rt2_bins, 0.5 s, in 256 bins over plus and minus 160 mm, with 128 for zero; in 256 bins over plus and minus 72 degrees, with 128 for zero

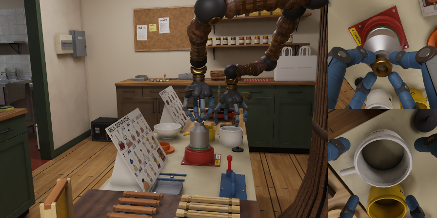R 400 -209 914, 0 0 -100, 94 35 0, 147, tips 0 -83 179, 83 0 179, 0 84 179, -83 0 179. L 551 104 997, 0 1 -100, 93 38 0, 38, tips 0 29 178, 29 0 178, 0 -29 178, -29 0 178. Base. Camera 382 1612 1337, 22 -96 -19, -98 -22 -3

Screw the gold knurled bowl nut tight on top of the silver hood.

0 128 128 128 128 128 128 62 128 128 128 128 128 128 128 128 128 128 128 128 128 128 128 128 127 225 200 128 129 129 129 128 129 128 126 129 127 128 128 128 128 128
